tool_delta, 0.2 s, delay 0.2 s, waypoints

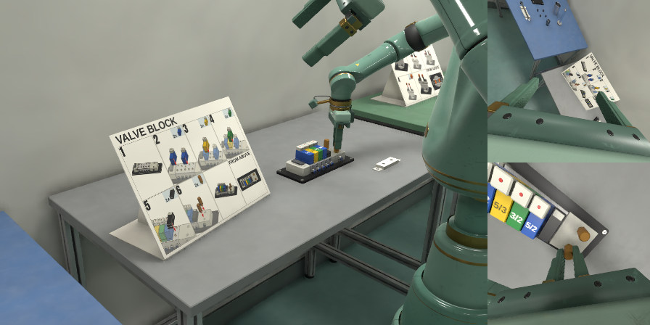R 305 559 1500, 0 100 0, -4 0 100, 16. L 99 114 788, -69 69 22, -5 -35 94, 110. Base. Camera 624, 0 38 92, 100 0 0

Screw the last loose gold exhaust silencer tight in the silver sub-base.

R500500500500500602484 L500500500 B500500499
